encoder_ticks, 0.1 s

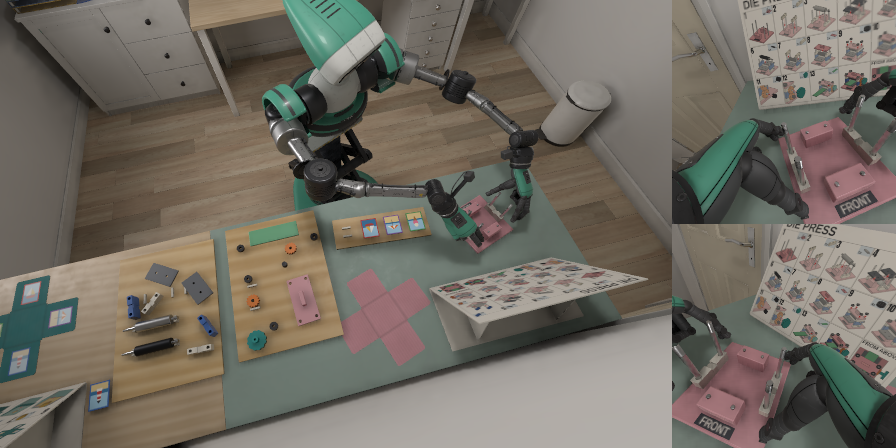R joints 108 16 -97 67 74 -48 74, 705 51 61, 4 44 -90, 100 -9 -1, 96, tips 15 -12 123, 24 105 124, 6 106 125, -10 40 66, -21 39 60. L joints 87 39 -59 63 82 -60 21, 721 203 58, -4 -42 -91, -100 8 0, 96, tips 15 12 123, 24 -106 124, 6 -105 126, -10 -40 66, -22 -39 59. Torso joints 170. Base. Camera 814 -529 1021, -36 24 -90, 61 79 -4
3280,2227,942,2807,2889,1499,2892,96,15,-12,123,24,105,124,6,106,125,-10,40,66,-21,39,60,3039,2493,1372,2770,2977,1362,2282,96,15,12,123,24,-106,124,6,-105,126,-10,-40,66,-22,-39,59,170,0,0,2048

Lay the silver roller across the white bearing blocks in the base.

3281,2230,942,2810,2889,1498,2892,96,15,-5,125,24,103,125,6,104,125,-10,40,66,-21,39,60,3040,2492,1372,2769,2977,1361,2281,96,15,12,123,23,-106,124,7,-106,126,-10,-40,66,-21,-39,59,170,0,0,2048
